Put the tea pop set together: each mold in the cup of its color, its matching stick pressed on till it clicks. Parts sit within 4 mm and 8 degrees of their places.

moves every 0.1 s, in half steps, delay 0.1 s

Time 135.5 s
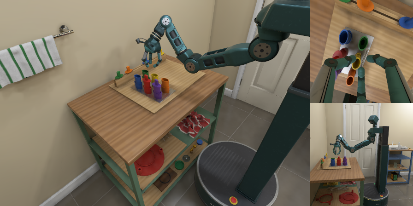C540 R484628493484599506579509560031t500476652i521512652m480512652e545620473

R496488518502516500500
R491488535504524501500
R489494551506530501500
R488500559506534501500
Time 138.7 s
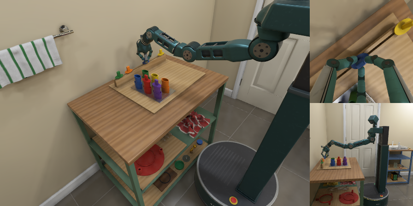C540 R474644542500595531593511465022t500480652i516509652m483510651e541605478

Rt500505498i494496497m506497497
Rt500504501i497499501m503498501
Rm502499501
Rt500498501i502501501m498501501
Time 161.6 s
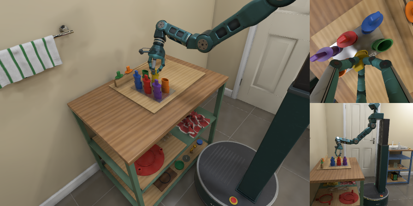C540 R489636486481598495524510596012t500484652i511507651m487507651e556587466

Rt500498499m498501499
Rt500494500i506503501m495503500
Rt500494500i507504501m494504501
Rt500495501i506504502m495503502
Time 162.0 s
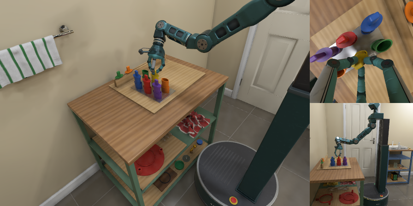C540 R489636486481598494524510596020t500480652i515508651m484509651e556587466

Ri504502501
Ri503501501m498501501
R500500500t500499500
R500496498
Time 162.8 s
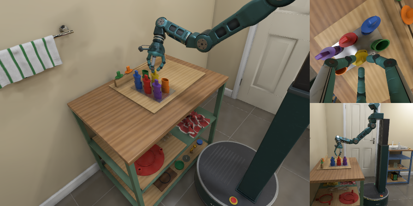C540 R489631486481598495524510596031t500476652i520512652m479512652e555587466

R459430522
R439454530
R439476530
R457490522
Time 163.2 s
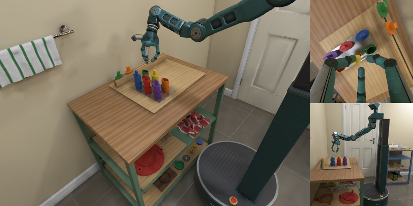C540 R480618491482598494524510596031t500476652i520512652m479512652e548575471

R480498510
hold
hold
hold
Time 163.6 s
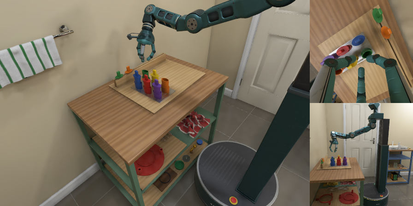C540 R475617493482598494524510596031t500476652i520512652m479512652e543566474

R500502502
B500500503
B500500510
B500500518
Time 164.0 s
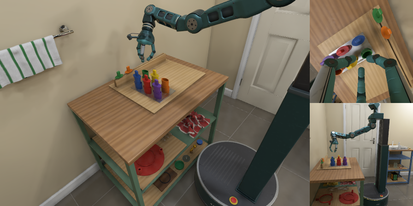C540 R475618493481598494524510597031t500476652i520512652m479512652e543566474

B500500525
R498500498 B500500531
R498500498 B500500538
R498500498 B500500545
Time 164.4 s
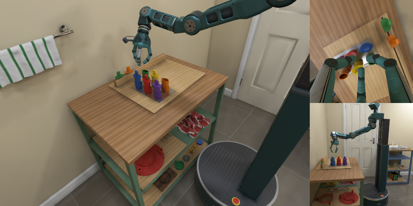C540 R470618481482598493517510598031t500476652i520512652m479512652e540566469

B500500551
R500500498 B500500557
R500500498 B500500562
B500500567
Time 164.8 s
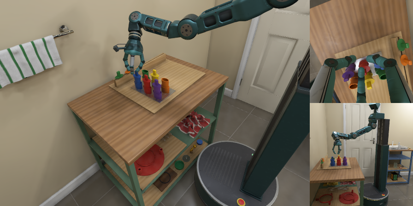C540 R461618457483598490501510599031t500476652i520512652m479512652e532566457

B500500571
B500500575
R500500498 B500500579
B500500582
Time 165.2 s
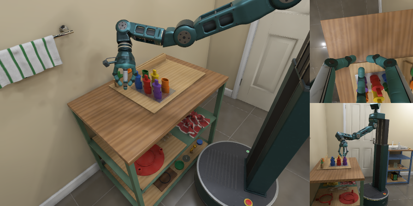C540 R455618423486598487481510598031t500476652i520512652m479512652e526566438

B500500585
B500500587
R500498500 B500500588
B500500589
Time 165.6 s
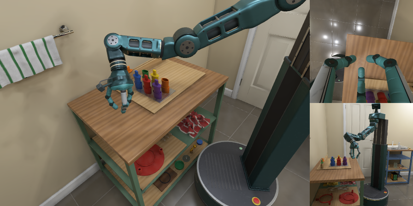C540 R458618383489598484457510590031t500476652i520512652m479512652e523566414

B500500589
B500500589
B500500587
B500500585
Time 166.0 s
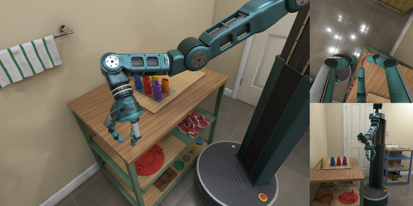C540 R471618343494598482436510576031t500476652i520512652m479512652e525566390

B500500583
B500500581
B500500578
B500500574
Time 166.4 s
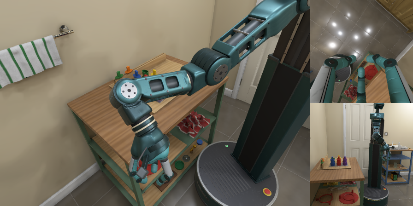C540 R492618309498598481420510559031t500476652i520512652m479512652e534566368

B500500569
B500500563
R500500502 B500500558
B500500553
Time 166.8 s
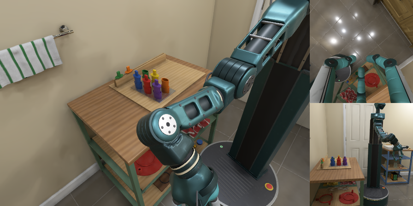C540 R515618287502598481410510542031t500476652i520512652m479512652e545566351

R498500502 B500500547
B500500541
B500500534
B500500527
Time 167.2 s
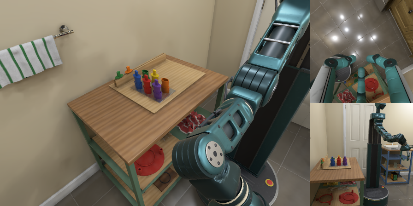C540 R532618274504598481405510530031t500476652i520512652m479512652e554566342

R500500502 B500500520
R498500502 B500500513
R498500502
B506500501
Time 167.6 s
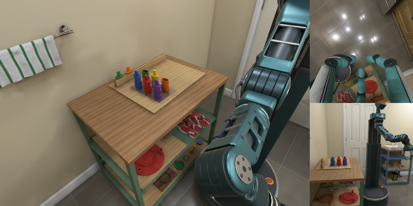C540 R540618270505598481404510525031t500476652i520512652m479512652e559566338

B516500499
B530500499
B542500499
B552500500
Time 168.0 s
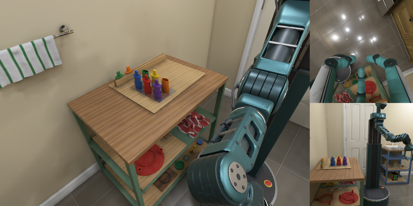C540 R534617265505598481404510525031t500476652i520512652m479512652e555566333

B560500500
B565500500
B567500500
B566500500
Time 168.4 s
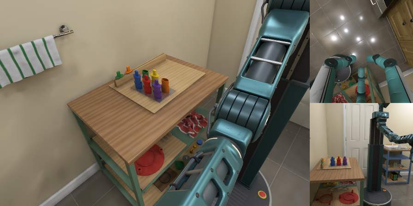C540 R516618246505598481404510525031t500476652i520512652m479512652e538566316

B564500500
B558500500
B549500500
B539500500
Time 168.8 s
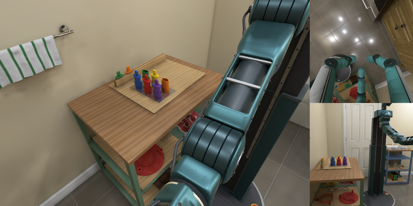C540 R497618227506598482404510525031t500476652i520512652m479512652e519566298

B526500500
B513500500
B503500497
B500500492
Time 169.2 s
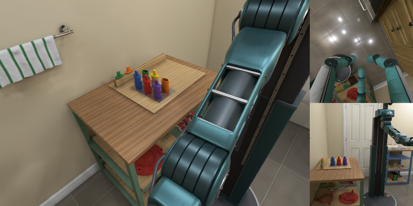C540 R491618221506598482404510525031t500476652i520512652m479512652e511566289

B499500485
B500500478
R494502501 B500500471
B500500464
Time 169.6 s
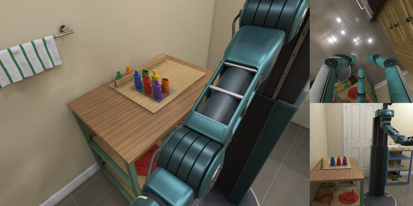C540 R485618225504598481405510529031t500476652i520512652m479512652e508566291

B500500458
B500500452
B500500446
R498500500500502500500 B500500440
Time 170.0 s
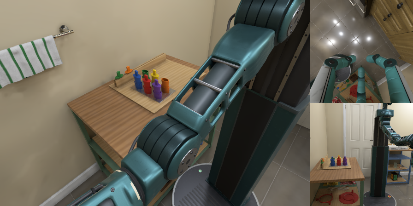C540 R468618238502598481409510541031t500476652i520512652m479512652e500566299

B500500435
B500500431
R500500502 B500500426
B500500423
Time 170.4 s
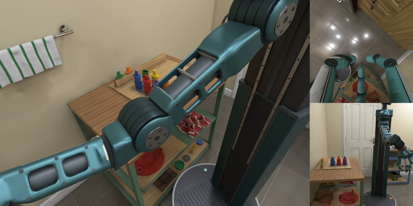C540 R445618260498598481419510558031t500476652i520512652m479512652e489566314

B500500420
B500500417
B500500414
B500500412
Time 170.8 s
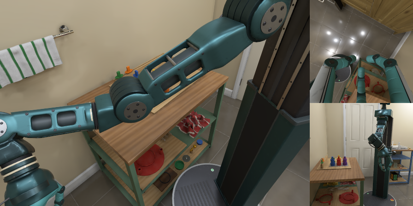C540 R424618292494598482435510576031t500476652i520512652m479512652e480566334

B500500411
B500500411
B500500411
B500500412
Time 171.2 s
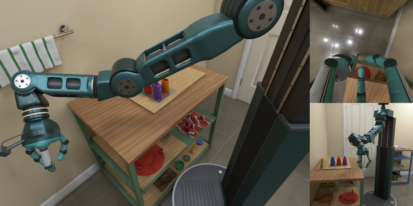C540 R410618332489598484457510589031t500476652i520512652m479512652e475566359

B500500413
B500500414
B500500417
B500500419
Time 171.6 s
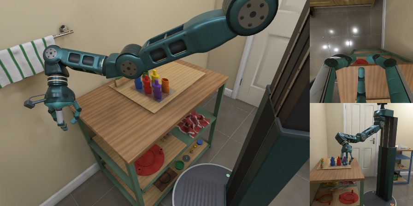C540 R407618373486598487480510597031t500476652i520512652m479512652e476566383

B500500424
B500500428
B500500433
B500500437
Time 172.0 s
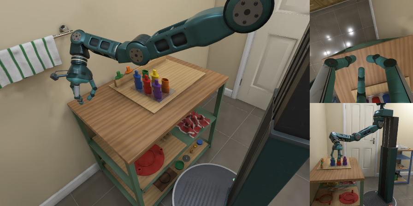C540 R413618409483598490502510599031t500476652i520512652m479512652e482566404

B500500442
B500500448
R500500498 B500500454
B500500460
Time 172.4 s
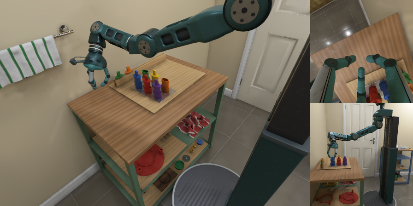C540 R422618434482598493518510598031t500476652i520512652m479512652e490566418

R498500498 B500500467
B500500474
B500500480
B500500487
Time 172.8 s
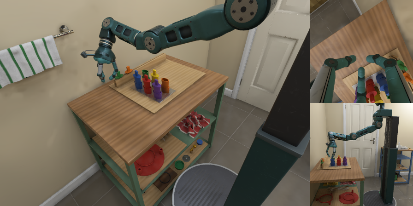C540 R429618447481598495527510596031t500476652i520512652m479512652e496566426

R498500498
hold
R498500498500498500500
hold
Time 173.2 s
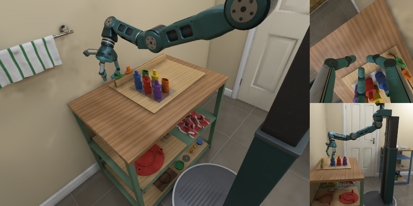C540 R430618449481598495528510595031t500476652i520512652m479512652e497566428

hold
R502500500
hold
hold
hold
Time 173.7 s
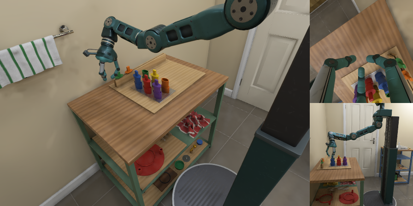C540 R430618449481598495527510596031t500476652i520512652m479512652e497566428

R494500507505496505500
R488500516511492508500
R486506526518484514500
R488510530523478517500
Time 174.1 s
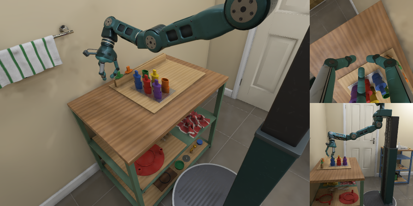C540 R428618451477597499523506597031t500476652i520512652m479512652e497566428

R491518533525474516500
R493518531526472514500
R496520528524472511500
R499524524523470509500
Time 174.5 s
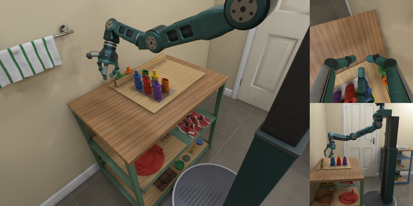C540 R426621458466593510504490599031t500476652i520512652m479512652e498566428

R500524520523468507500
R502522521523466507500
R503522517521466506500
R503522515521466506500
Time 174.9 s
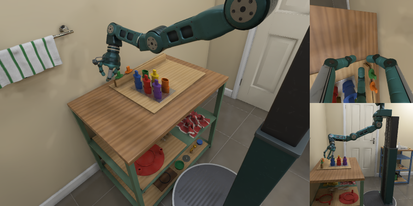C540 R426626463457589516482474595031t500476652i520512652m479512652e498567428

R501520513519466506500
R502518511519466506500
R500516508517464506500
R501516506517464506500
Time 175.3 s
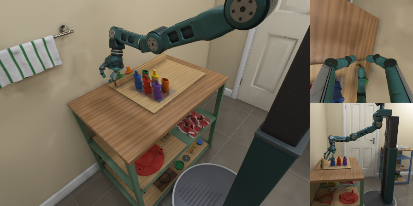C540 R426630465449585517461460583031t500476652i520512652m479512652e499568428

R501510506517464506500
R503512505518464504500
R501510504515464505500
R499508504515464505500
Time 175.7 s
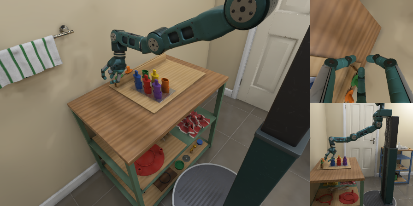C540 R426633466442581512443450565031t500476652i520512652m479512652e500569429

R500506502515464505500
R500506500515464505500
R500506500515464505500
R500504500516462503500
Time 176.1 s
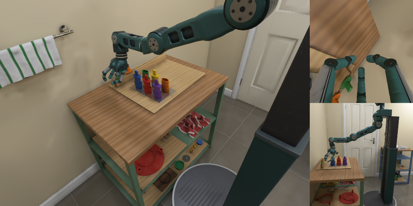C540 R426634466437577505431441543031t500476652i520512652m479512652e500568429

R500502500516464503500
R500500500515464505500
R502502500515464505500
R502500502516462503500
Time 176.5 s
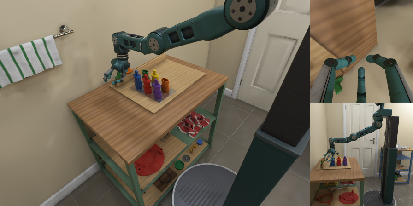C540 R426634466434575496425435516031t500476652i520512652m479512652e500569429

R502500502516462503500
R502496502516464503500
R502498502516464503500
R502496502516464503500
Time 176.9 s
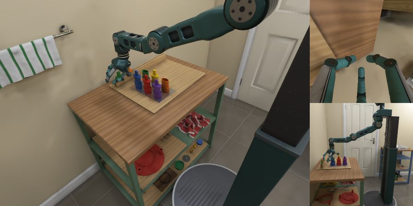C540 R427634466435575486426433489031t500476652i520512652m479512652e500568430

R503496505516464501500
R503496505516464501500
R503494507518464502500
R502494509518464502500
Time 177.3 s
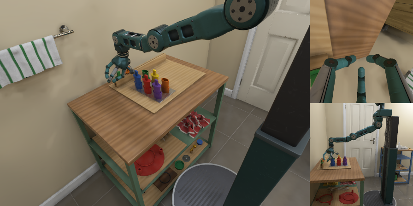C540 R427633467438576478434435463031t500476652i520512652m479512652e500567430

R502494511518464502500
R503492513518466502500
R503492513518466500500
R503492515520466500500
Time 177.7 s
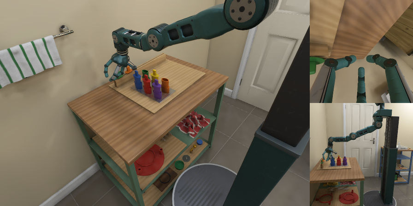C540 R428632469444578473447441439031t500476652i520512652m479512652e500566431

R503490517520464500500
R505492517521466498500
R502488521523466499500
R502488521523466499500
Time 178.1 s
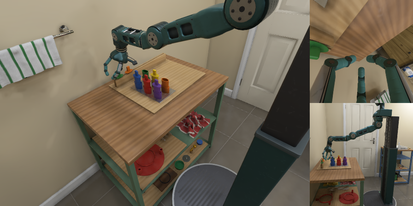C540 R429630473452583471465452420031t500476652i520512652m479512652e499564432

R501488525523468499500
R502486527523468497500
R502486527523468497500
R502486529525470497500
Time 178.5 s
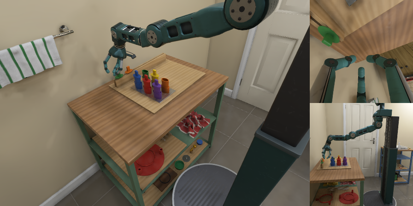C540 R430628478460588475486467407031t500476652i520512652m479512652e499562432

R500484531525470497500
R499482533526470495500
R501482535528470494500
R501482535528472494500
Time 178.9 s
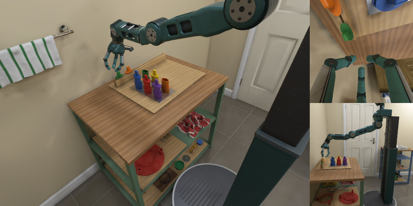C540 R430624485467593483506484401031t500476652i520512652m479512652e499561433

R501484535528472494500
R500482537528472494500
R502486537528474492500
R503490535527476489500
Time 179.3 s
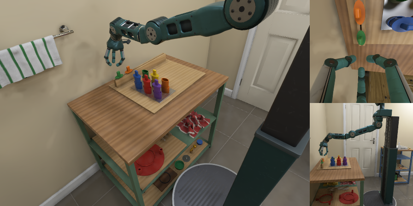C540 R430621493474597496526503404031t500476652i520512652m479512652e499560433

R504496528520482490500
R505500517514488493500
R505504507507494495500
R504502503
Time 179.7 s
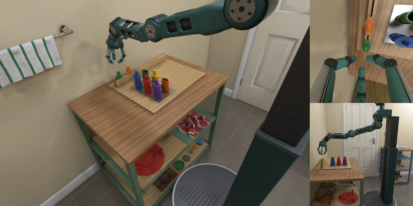C540 R432620498480598507538514409031t500476652i520512652m479512652e498558434

R500500500
hold
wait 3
R500498500e502518498
Re505530497
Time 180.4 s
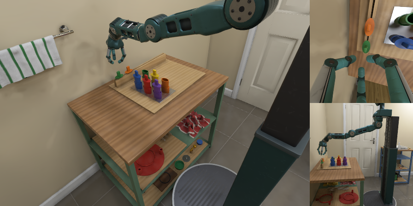C540 R432620498481598507538514409031t500476652i520512652m479512652e498558434

Re502534498
Re502532498
Re502534500
Re500536500
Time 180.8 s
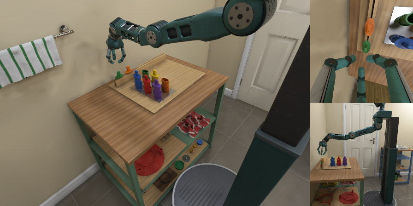C540 R432620498481598507538514409031t500476652i520512652m479512652e498564433

Re500536500
Re500536502
Re498534502
Re497532504
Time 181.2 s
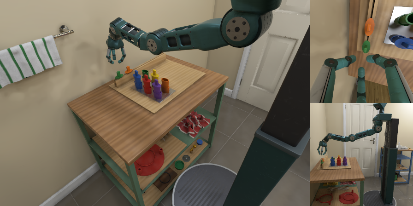C540 R432620498481598507538514409031t500476652i520512652m479512652e498572434

Re497530504
Re497526504
Re497524504
R500500500e497518504
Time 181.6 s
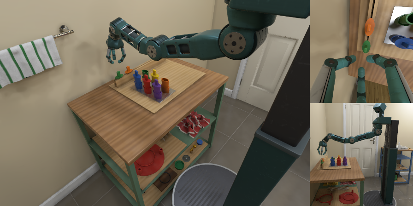C540 R432620498481598507538514409031t500476652i520512652m479512652e498579434

Re498516502
hold
Re500508502
hold
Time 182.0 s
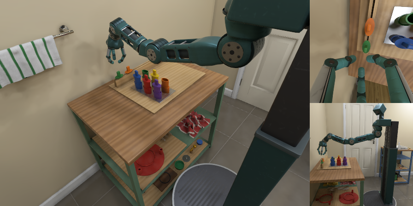C540 R432620498481598507538514409031t500476652i520512652m479512652e497582435

hold
hold
hold
R500506500
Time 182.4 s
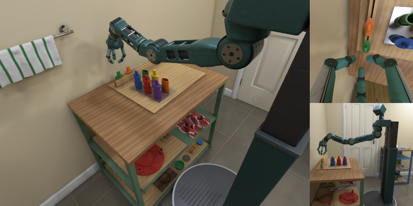C540 R432620498481598507538514409031t500476652i520512652m479512652e497582435

R502518500
R502534498500498500500
R502548498
R500554498500498500500
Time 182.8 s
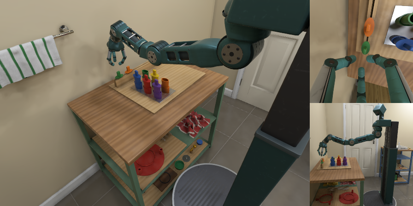C540 R432625498481598507539514409031t500476652i520512652m479512652e497584434

R500556500500498500500
R500556500t500502500i499499500m501499500
R500554500500498502500t500503499i496498499m504498499
R500548500t500502500i499499500m502499500
